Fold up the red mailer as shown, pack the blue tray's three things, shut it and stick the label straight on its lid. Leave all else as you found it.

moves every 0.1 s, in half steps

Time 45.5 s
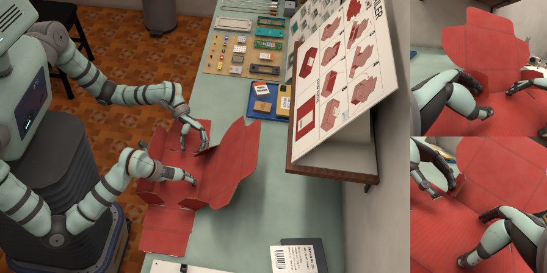C550 R481780441510595530599495484081t514493603i518590604m503590605e398770393 L492772468487556418401500515039t513487605i518436605m504434606e412775536

L515488584507500499500
L509490597i500498500
L494494596
L474498590e464498558
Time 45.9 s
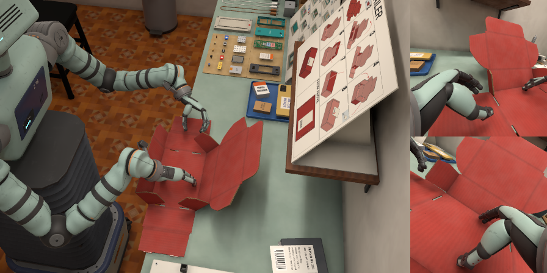C550 R481780441510595529599495484081t513493603i518590604m503590605e398770393 L492770489488558420401500515040t513487605i518435605m504434606e411773550

Rm497494501 L453502577e447504551
L428506548e428510539
L409508520e414514528
Rm497494502 L402510503e409514516
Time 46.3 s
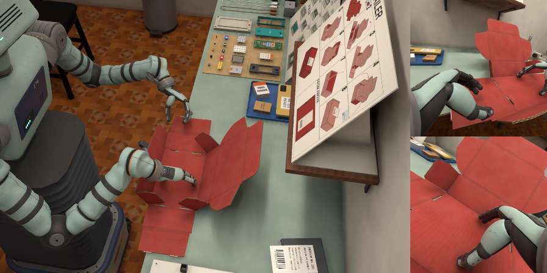C550 R481780441509595530599495484081t513493603i518590604m503590605e398770393 L475772499488559420401500515040t513487605i518434605m504434606e396775559

L412510488500502500500e419514504
L444506460e458516481
L484498440504502500500e503514468
L523488447516500499500e553502476
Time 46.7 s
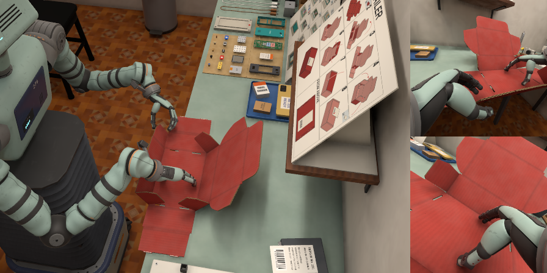C550 R481780441510595529599495484081t513493603i518590604m503590605e398770393 L466773490488561422401500516040t513487605i518434605m504434606e386778555

L549482462524500497500e584490485
L563482469524500497500e590484483
L562488467e575486473
L542500450488500501500e534502457
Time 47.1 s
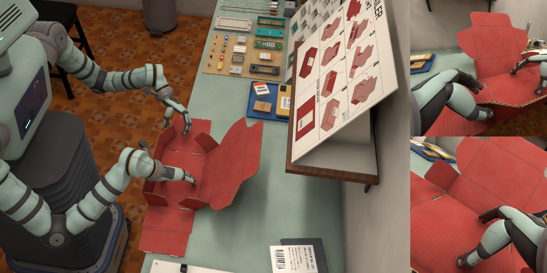C550 R481780441510595529599495484081t513493603i518590604m503590605e398770393 L479771483488570430401500516042t512488605i518434605m504434606e403775551

L520510431473500504500e501518442
Rm497494502 L502514422473500504500
L492512428481498502500t502498500
L492506458490498502500
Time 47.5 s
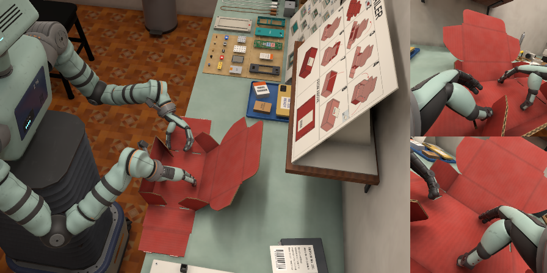C550 R481780441510595529599495484081t513493603i518590604m503590605e398770393 L479773468487557419401500516040t512486604i518434605m504434606e402779539

L498500495t502499500
L507496530501500498500
Rm497493502 L508492554504500497500
Rt497501500 L506488559t500501500
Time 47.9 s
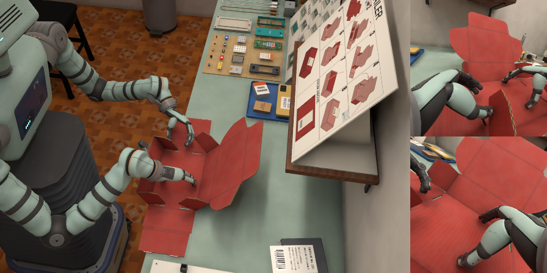C550 R481780441510595529599495484081t514493603i518590604m504590605e398770393 L480772476487557419401500516039t513485604i518434605m504434606e402778543

L504488554e499492533
L502492530t499501500
hold
hold
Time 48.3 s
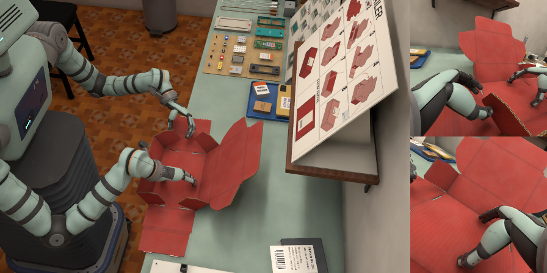C550 R481780441510595529599495484081t513493603i518590604m504590605e398770393 L481771481487557419401500516039t513486604i518434605m504434606e402777548

hold
hold
L487488538501500498500
L475478575503498495500
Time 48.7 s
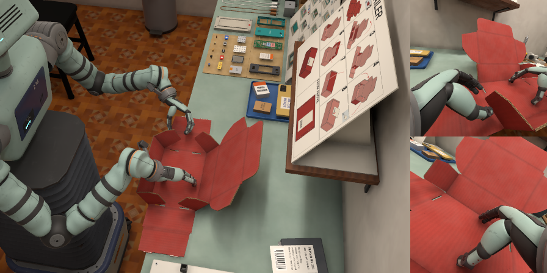C550 R481780441510595530599495484081t513493603i518590604m504590605e398770393 L479770487488558419401501516040t513486604i518434605m504434606e400777550

L468484567505496482500
L467494542507496472500e436512506
L470500523508496466500
Rm497493502 L472502515509494464500t500503500i500498500m500498500
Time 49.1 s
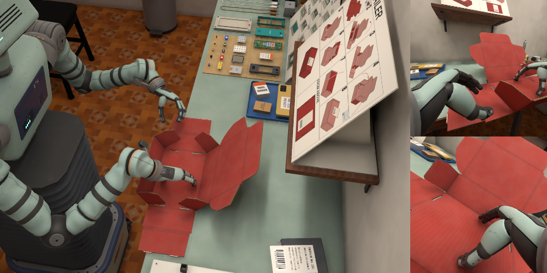C550 R481780441510595529599495484081t513493603i518590604m503590605e398770393 L473769496504563422403522513040t513486604i518434605m504434606e387778554

L471504512509494464500t500509500i500492500m500492500
L471504512509494464500t500509500i500492500
L473504513509494464500
L473504513509494464500
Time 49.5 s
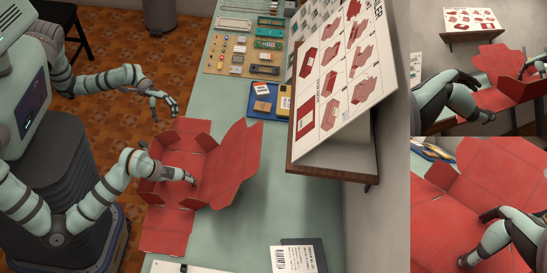C550 R481780441510595529599495484081t513493603i518590604m503590605e398770393 L467770500526564428412547510056t513495604i518427605m504427606e372780551

L471506512509494464500e432496483
L473506513509494464500m500499500e436492489
L473504513508494463500e442486504
L473506513508496463500e446482513
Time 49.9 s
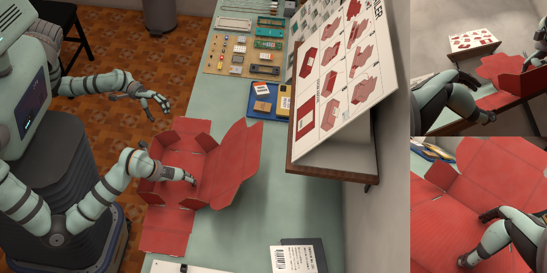C550 R481780441510595529599495484081t513493603i518590604m503590605e398770393 L462771504546558433428569510057t513496604i518426605m504426606e358778549

L477518510510496463500
L483532511511494465500
L492554512511492465500e473506443
L499568511510494463500e489516416
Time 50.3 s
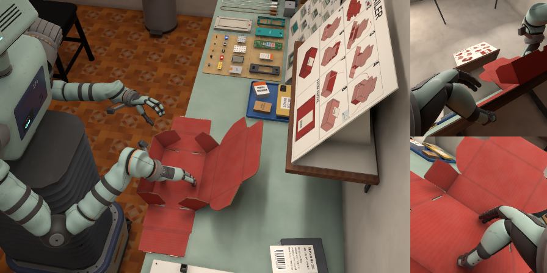C550 R481780441510595529599495484081t513493603i518590604m503590605e398770393 L459781507564548440448585513057t513496604i518426605m504426606e349776545

L503576508510494463500e509516417
Rt498501500 L507576508509494464500e528516442
L524566506508494468500e550518469
L545552501508494475500e567520474
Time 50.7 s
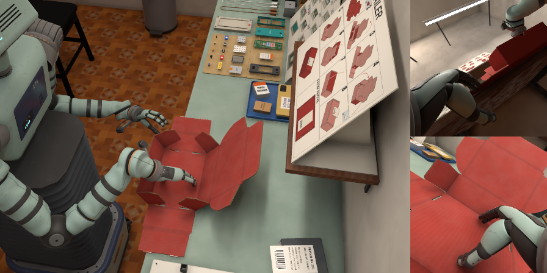C550 R481780441510595529599495484081t513493603i518590604m503590605e398770393 L463796509577533446471594516057t513496604i518426605m504426606e355780531

L556530495505496487500
Rm497493501 L558504492504500497500
L539464498503508504500
L518434505504516506500
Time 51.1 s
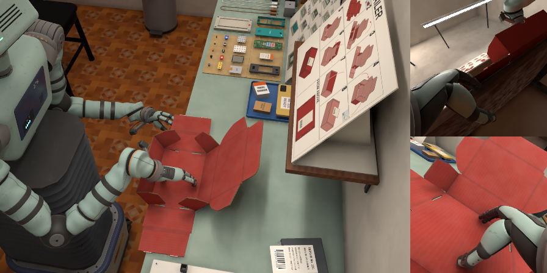C550 R481780441510595530599495484081t513493603i518590604m504590605e398770393 L473793508576532443474595519057t513496604i518426605m504426606e367783531

L511428505507524508500
L512434499511530513500
Rm497493502 L513438493516532513500
L513440489518530509500
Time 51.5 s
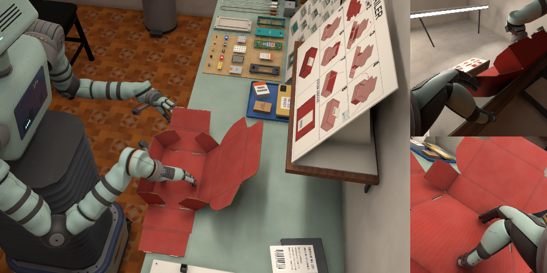C550 R481780441509595529599495484081t513493603i518590604m503590605e398770393 L475780507559544432472590534057t513496604i518426605m504426606e372780551

L514442485520530508500m500499499e562462597
L515442480523530507500e572454591
L514444473526526502500e576450575
L516444465529524497500
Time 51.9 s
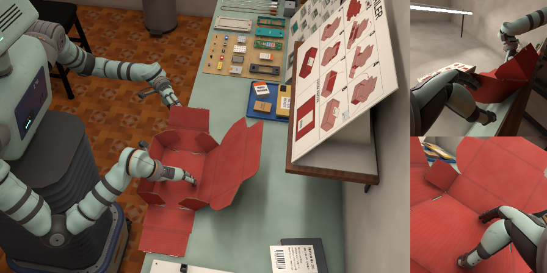C550 R481780441509595529599495484081t513493603i518590604m503590605e398770393 L478768503543559431479581555057t513496604i518427605m504425605e387770570

L517446459530522495500i500498500
L516450456528522494500
L515456449528520490500
L517464441527518482500
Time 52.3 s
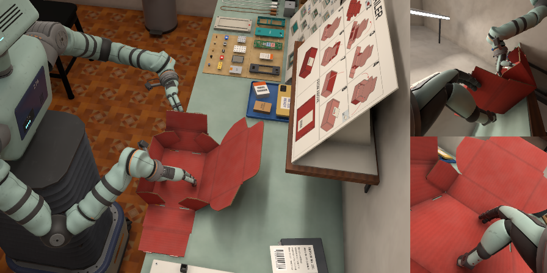C550 R481780441510595529599495484081t513493603i518590604m503590605e398770393 L482759493537570439494567574058t513496604i518427605m504425605e406758577

L516472434524518479500
L517478432522518480500i499498500
L517486446514512485500
Rm497493502 L516494470507508490500
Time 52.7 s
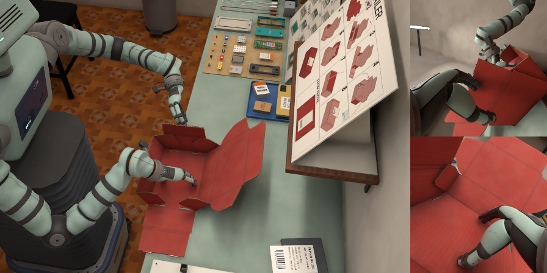C550 R481780441510595529599495484081t513493603i518590604m503590605e398770393 L485756481541573445511556582058t513496604i517426605m504425605e420753572

Rm497493503 L513500518i500498500
L512506560497502501500
L510518577495502504500m500501501
L510528577494502504500i501499500
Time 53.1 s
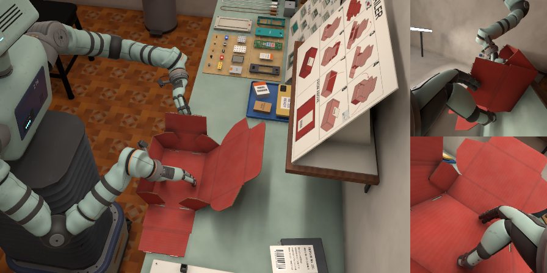C550 R481780441510595529599495484081t513493603i518590604m503590606e398771393 L488758493539572442513558581058t513496604i517424605m504426605e417753574

L508540572494502504500i501501500
L504544563493502505500
Rt499501500 L501528537
Rm497493501 L501510512
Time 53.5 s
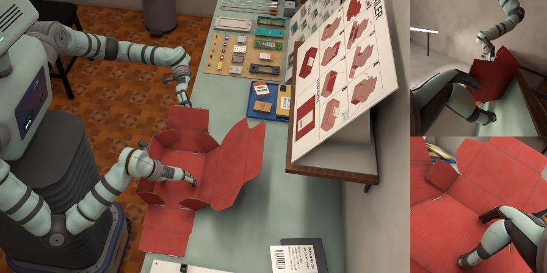C550 R481780441510595529598495484081t513493603i518590604m503590606e398771393 L489766504536570439512562578058t513496604i518425605m504426606e412756575

L500500500500500500500
L501498498
hold
hold
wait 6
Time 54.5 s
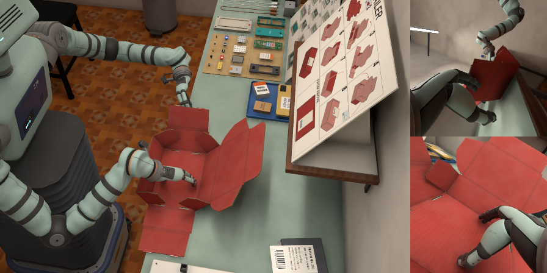C550 R481780441510595529599495484081t513493603i518590604m503590605e398770393 L489766504536570439512562578058t513496604i518425605m504426606e412756575

R499472497
R498434495507500504500
R498426490520500501500t500497501m500501500
R495442484530500498500t500496501m502505499
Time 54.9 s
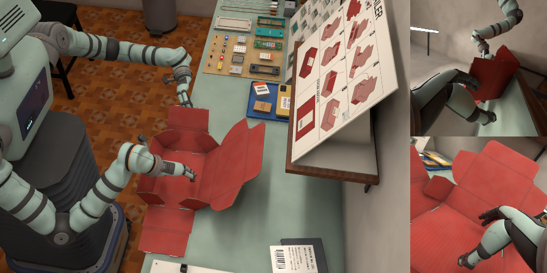C550 R481770441508593535599497484081t512493603i518590604m501584607e401769394 L489766504536570439512562578058t513496604i518425605m504426606e412756576

R494456481536500496500t501496500m503506498
R495468479536500496500
R498474479536498496500
R498474479536498496500
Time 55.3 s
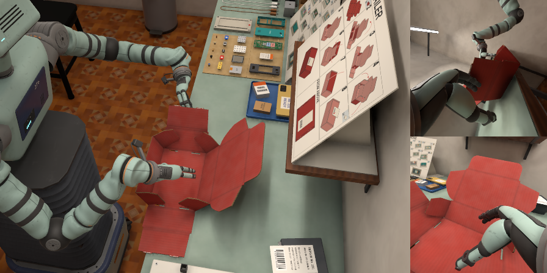C550 R480762437511580559599499484081t513490603i518590604m504590605e397770390 L489766504536570439512562578058t513496604i518425605m504426606e411756576

R497474480536500496500
R497474480536500496500
R499478479536500496500
R504486475536500496500
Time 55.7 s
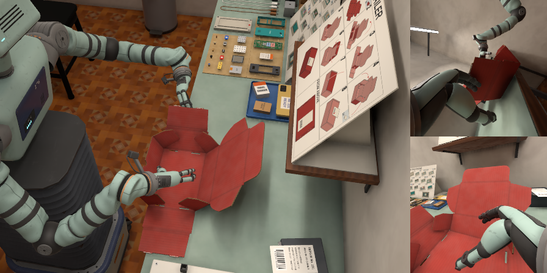C550 R480756434513561578599500484081t513489603i518590604m504590605e392772389 L489766504536570439512562578058t513496604i518425605m504426606e411756576

R508496471539500495500
R514506464537500494500
R517510464536500496500
R517512462536500496500
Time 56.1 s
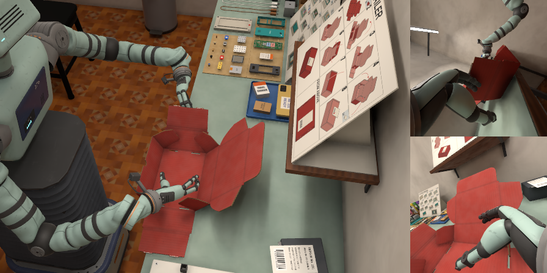C550 R484756427514536592599501485081t513489603i518590604m504590605e389774389 L489766504536570439512562578058t513496604i518425605m504426606e411756576

R517514462536500496500
R516512465533500497500e504502518
R508506480521500498500
R503500495
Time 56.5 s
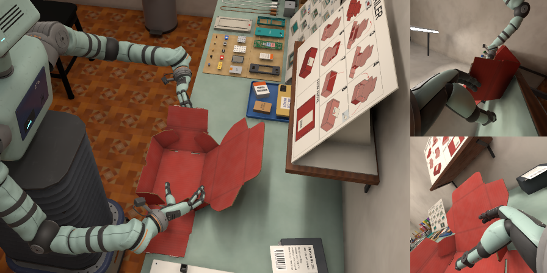C550 R487758420514514598599502485081t513489603i518590604m504590605e388775392 L489766504536570439512562578058t513496604i518425605m504426606e411756576

hold
hold
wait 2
R496498498
R495496497
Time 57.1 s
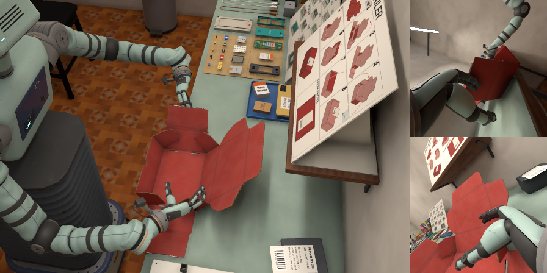C550 R487758420514514598599502485081t513489603i518590604m504590605e388775392 L489766504536570439512562578058t513496604i518425605m504426606e411756576

hold
hold
hold
R499512497502500505500
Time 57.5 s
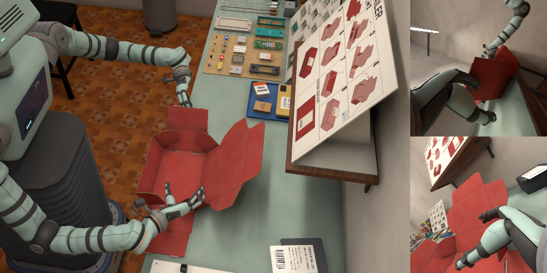C550 R487758420514514598599503485081t513489603i518590604m504590605e388775391 L489766504536570439512562578058t513496604i518425605m504426606e411756575

R496524495502498510500
R480516499500498504500
R465504502499498497500
R456500507501498498500
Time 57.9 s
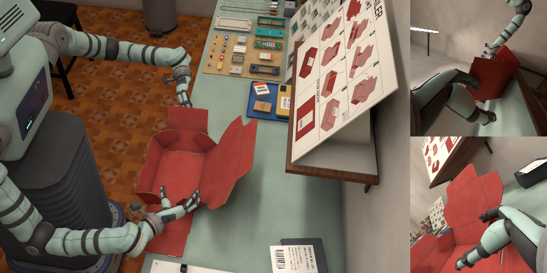C550 R482762420513514598599505486081t513489603i518590604m505591604e385776391 L489766504536570439512562578058t513496604i518425605m504426606e411756575

R456500507m499499501
R456506507m498499501
R460512504t500502501i500497501m497495501
R474512502500498496500m497494501
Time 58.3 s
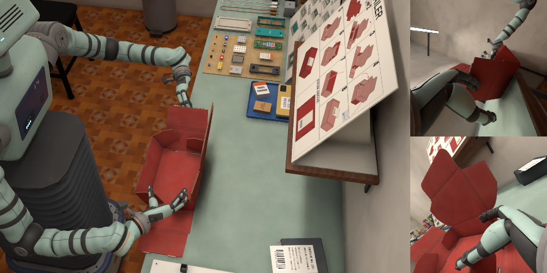C550 R474763421513514598599504487081t513490603i518588605m506588605e376779391 L489766504536570439512562578058t513496604i518425605m504426606e411756575

R491512500499500488500t500505501m497496500
R500508500498500490500t499505501i500498500m498500500e498500499
R502506501498500495500t497509502i499495501m498499500e500498487
R503506499500500496500t496512501i499492502m499497500
